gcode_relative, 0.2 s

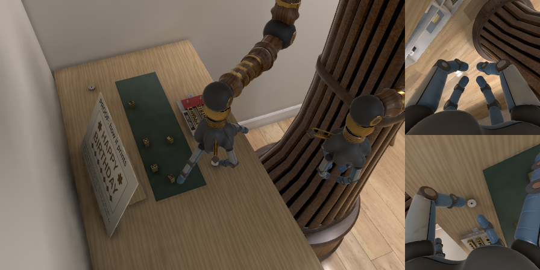R 491 24 858, 0 -1 -100, 31 -95 1, 44, tips 0 -35 166, 146 0 157, 0 28 163, -146 0 157. L 177 241 874, 0 0 -100, -1 -100 0, 34, tips 0 27 179, 27 0 179, 0 -27 178, -27 0 179. Base. Camera 826 639 1844, -27 -57 -78, -91 42 0

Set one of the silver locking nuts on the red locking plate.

T1 G91 G1 X0.9 Y2.3 Z-7.2 A0.0 B0.0 C0.0 S33.5
T1 M100 (thumb) 0.0 3.9 0.4
T2 G91 G1 X0.0 Y0.0 Z0.0 A0.0 B0.0 C0.0 S34.5
